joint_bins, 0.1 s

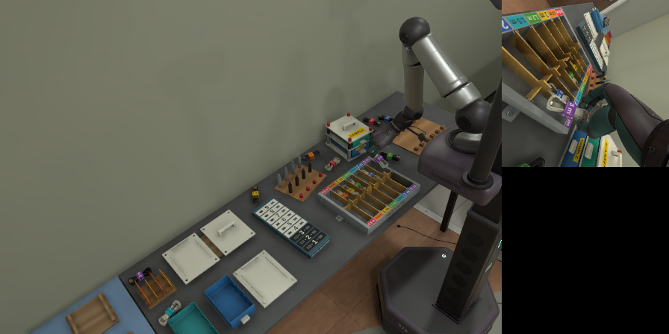R joints 6 53 -11 128 -73 -54 -35, 402 38 114, 43 1 -90, 4 100 3, 21, tips 14 29 124, 25 65 126, 6 65 125, -10 42 56, -22 42 51. Torso joints 826. Base. Camera -389 1202 1298, 63 -41 -66, -63 -77 -12

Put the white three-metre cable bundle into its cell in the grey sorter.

128 128 128 128 128 128 128 18 128 128 128 128 128 128 128 128 128 128 128 128 128 128 128 128 128 128 128
